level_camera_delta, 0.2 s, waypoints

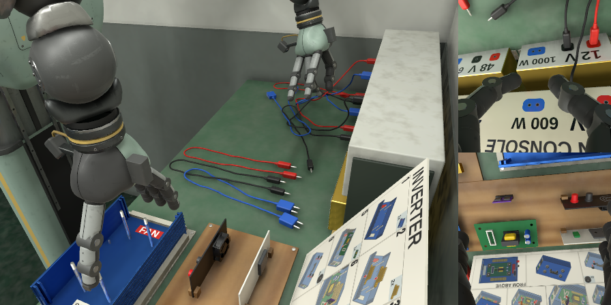R -158 352 338, 0 100 0, 42 0 91, 126, tips 0 -75 145, 23 74 147, 0 74 147, -23 74 147. L 200 386 810, 22 93 -28, 68 6 73, 25, tips 0 23 145, 23 -103 129, 0 -20 146, -23 -103 129. Base. Camera 567, -4 57 82, 100 7 0

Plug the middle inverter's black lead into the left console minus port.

R500500500500500500500 L492500490500517500499t500500500i500500500m500500500r500500501 B500500500
